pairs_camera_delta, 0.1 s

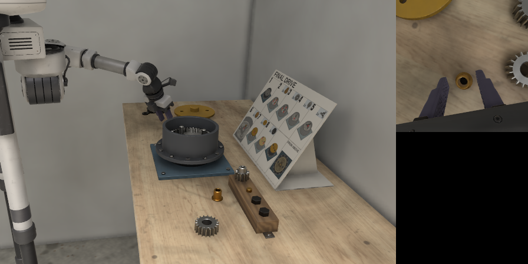R -126 -50 1526, 26 71 65, 75 28 -60, 43. Base. Camera 574, 4 -93 -37

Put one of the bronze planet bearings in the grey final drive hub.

position x=-1 y=+13 z=+6 grip=-32
